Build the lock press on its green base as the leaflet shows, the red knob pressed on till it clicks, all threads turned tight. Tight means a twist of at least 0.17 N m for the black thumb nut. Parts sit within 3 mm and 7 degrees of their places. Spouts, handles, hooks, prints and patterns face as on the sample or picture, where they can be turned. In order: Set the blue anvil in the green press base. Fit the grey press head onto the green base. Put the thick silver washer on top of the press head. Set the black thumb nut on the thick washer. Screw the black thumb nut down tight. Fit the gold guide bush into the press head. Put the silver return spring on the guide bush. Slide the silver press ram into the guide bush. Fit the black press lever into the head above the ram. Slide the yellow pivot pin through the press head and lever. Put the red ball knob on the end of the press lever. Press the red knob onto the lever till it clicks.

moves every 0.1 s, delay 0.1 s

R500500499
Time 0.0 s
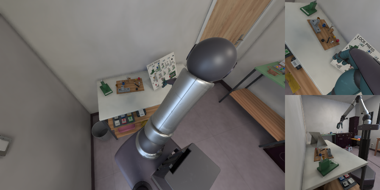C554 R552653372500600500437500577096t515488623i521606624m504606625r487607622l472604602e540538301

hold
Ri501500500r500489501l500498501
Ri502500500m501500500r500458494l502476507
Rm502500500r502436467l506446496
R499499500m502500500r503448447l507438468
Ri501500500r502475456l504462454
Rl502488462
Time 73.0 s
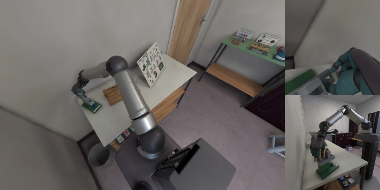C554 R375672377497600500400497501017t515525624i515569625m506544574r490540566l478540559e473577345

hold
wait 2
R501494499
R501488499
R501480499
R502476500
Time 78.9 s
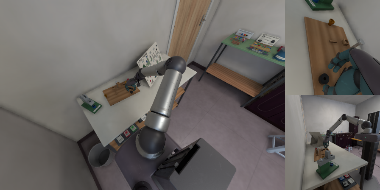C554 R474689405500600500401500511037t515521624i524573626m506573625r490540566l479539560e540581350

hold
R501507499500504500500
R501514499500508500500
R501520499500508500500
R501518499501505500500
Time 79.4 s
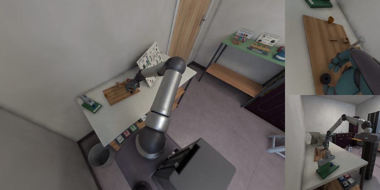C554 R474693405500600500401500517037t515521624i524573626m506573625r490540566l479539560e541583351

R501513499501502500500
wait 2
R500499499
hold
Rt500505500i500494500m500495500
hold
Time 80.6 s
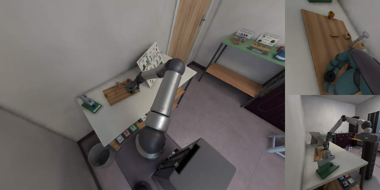C554 R475697405500600500402500519022t515528624i524565626m506565625r490540566l479539559e541585352

Rt503525490i498486495m500489495l501501497
Rt501516495i498489497m500493498r500500497
R500495499t500507498i498493498m500497499r500500497l501500497
R500490499t500501500i499496499m500500501l500500498
R500485499r500500497l500500498
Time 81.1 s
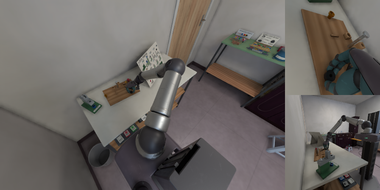C554 R475696405500600500402500519020t515529624i524565626m506564625r491540562l479539555e541584351

R500483499i500497499l500501499
R500487499t501503500r499501499l500501500
Rt501502500m500500499r499501501l500500501
Ri499498500r499501502l500500502
Rm500501500r500500503l500499502
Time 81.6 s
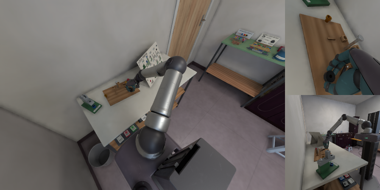C554 R475691405500600500402500519022t515527625i524564625m506564625r490541560l479540554e541581350

Rl500499502
R499499498t500502499r500500502l500499502
R494494497i500498499
R487489495r500500501
R474481491t501503500m500499500
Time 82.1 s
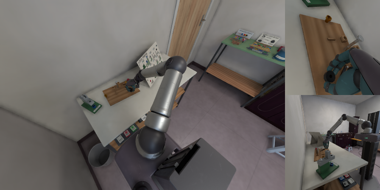C554 R473690405500600500402500519023t515527624i524565626m506565625r490541563l478539557e540579350

R462477487500500500500t501507499i499496499m500498499r500500499
R451474484t501509498i499495499m500496499r500500497l501501498
R446473483m500497499
R443473482t501506498r500500497l501501498
R442473482t500504499i500496499m500499499r500501498l500501498
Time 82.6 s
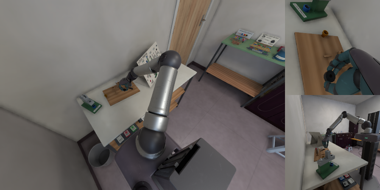C554 R455681400500600500402500519021t516529624i524565626m506564625r490540561l479540556e527570349

R442475481
R442476481m500499500e455482492
R442477481
R441477481
R441478481
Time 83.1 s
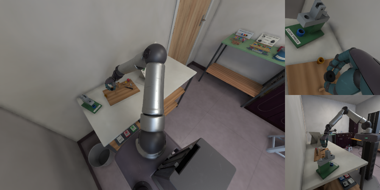C554 R430670392500600500402500519021t515528624i524564625m506564625r490541560l478541554e508563346

R441478482500500501500
R441480481
R441480482
R440482481500500500500t501504499i499497499r500500501l501499501
R440485481
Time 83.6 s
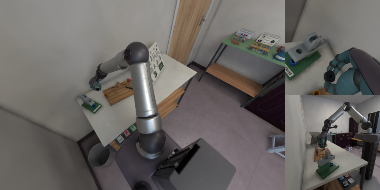C554 R404661385500600500402500519021t515528624i524564625m506564625r490541560l478541554e489560340

R440489481t501503500
R442494481t501505499r500500501
R451504484
R463514488
R479520493
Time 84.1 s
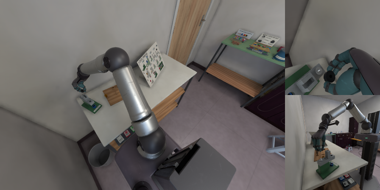C554 R379659378500600499402500519021t516528624i524565625m506564625r490541561l479540555e472565336

R491519497
R499512499
R502506500
hold
hold
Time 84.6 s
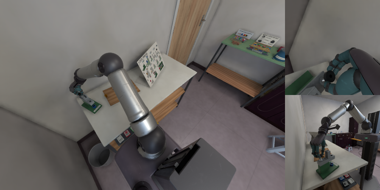C554 R375666377500600500402500519021t516528624i524565625m506564625r490541561l479540555e469568337

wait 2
R501499500499500500500
R502501500
R503504500500500500500
R503507500501500500500
R503507499
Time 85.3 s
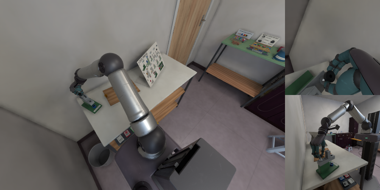C554 R375666377500600499402500519021t516528624i524565625m506564625r490541561l479540555e469569338

R502507500
R501507499
R501506500
hold
hold
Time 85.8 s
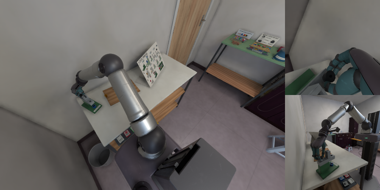C554 R376670377500600500402500519021t516528624i524565625m506564625r490541561l479540555e468570338

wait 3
R502499500
hold
hold
Rt500502500i500498500
R502499500t500499500i500499500m500499500
Rt500498500i500502500m500502500
Rt500496500i500504500m500505500
Rt500495500i500505500m500505500
Rt500497500m500505500
Rt500498500r500500502l500500502
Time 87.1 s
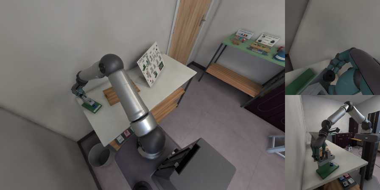C554 R376670377500600500402500519032t515523624i524570626m506569625r490541561l479540555e469570339

Rr500499503l500499503
Rm500501500l500499503
Rr500500502l500500502
Rr500500502l500500502
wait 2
R494500493
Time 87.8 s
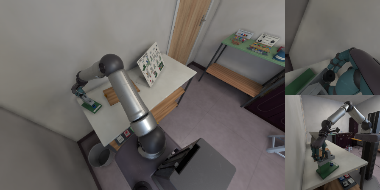C554 R376670377500600500402500519033t515523624i524571626m506571625r490540566l479539560e469570339

R486501487
R478501487
R476500494
R479499505t499502500
R484499515t499505500
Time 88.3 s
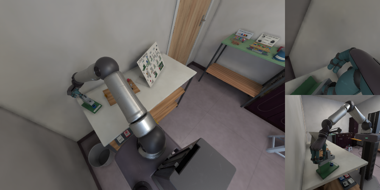C554 R368671374500600500402500519038t517518625i524571626m506571625r490540566l479539560e462573336

R493499522t497506499
R503499525t494505499
R515500523t492502499
R523500515t492497500
R526501503t494494501
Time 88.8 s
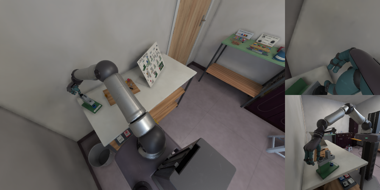C554 R369671382500600500402500519027t513529623i524571626m506571625r490540566l479539560e463577339

R524500492t498493501
R516499483t502497501
R507499478
R496499478t503499500
R487499482t503500500
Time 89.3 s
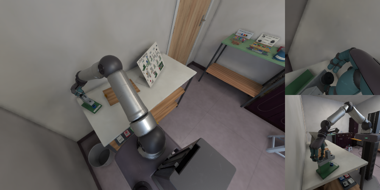C554 R374671376500600500402500519035t513521625i524571626m506571625r490540566l479539560e467571338

R480499491t503502500
R477499501
R482499512t501505500
R489499520t499506499
R500499524t496506499
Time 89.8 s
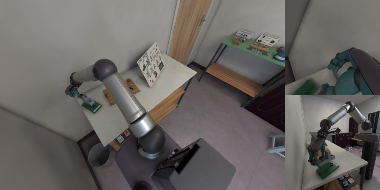C554 R366671376500600499402500519035t520521625i524571626m506571625r490540566l479539560e461574336

R511500524t494503499
R521500517t492499500
R526501508t493495501
R525501496t495492501
R520500486t499491501
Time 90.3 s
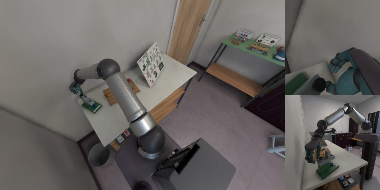C554 R372671382500600500402500519030t512526624i524571626m506571625r490540566l479539560e466575340

R509499479t501496501
R500499478t503498501
R490499481t503500500
R482499488
R479499498t502503499
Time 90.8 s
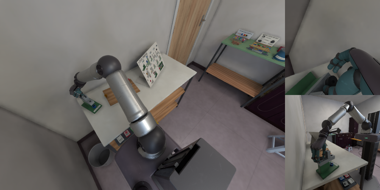C554 R371671374500600500402500519038t514518625i524571626m506571625r490540566l479539560e465572337

R479499508t502506499
R486499518t500508499
R495499524t497508499
R508499525
R518500521t493501500
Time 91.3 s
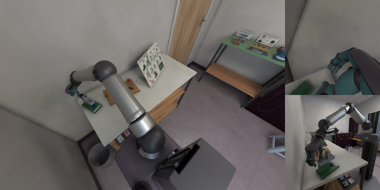C554 R366671380500600500402500519027t520529623i524571626m506571625r490540566l479539560e461578338

R524500510t493496501
R526501500t495493501
R523500488t498491502
R519499482t500493501
R511499484t502497501
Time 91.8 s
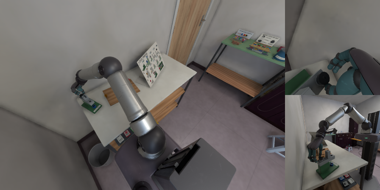C554 R374671380500600500402500519032t512524624i524571626m506571625r490540566l479539560e466574340

hold
Rt502501500
hold
R502499500
R501499499
R494499493
R486499487
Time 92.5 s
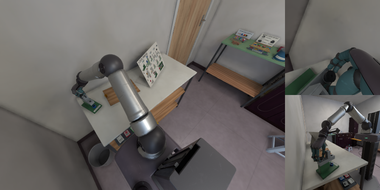C554 R376671377500600500402500519034t514522625i524571626m506571625r490540566l479539560e468571339

R479499488
R477499494
R478499505t501504499
R483499515t500506499
R493499522t498507499
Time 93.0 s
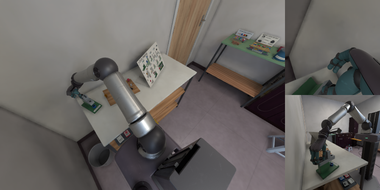C554 R368671374500600500402500519038t517518625i524571626m506571625r490540566l479539560e462574336

R504498526t495505499
R516499522
R523500514t493497500
R526500501t495494501
R524500491t497492501
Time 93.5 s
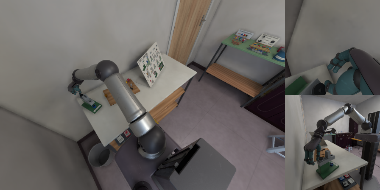C554 R370671382500600500402500519027t513530623i524571626m506571625r490540566l479539560e465576340

R516499482t499493501
R505499478t501495501
R494500479t502498501
R486499483t504501500
R480499493t503503500
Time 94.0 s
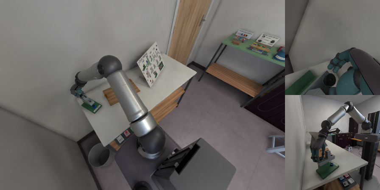C554 R373671376500600500402500519037t512519625i524571626m506571625r490540566l479539560e466572338

R478499503t503505500
R482499514t502507499
R490499521t499508499
R502499525t496507499
R513499524t494503499
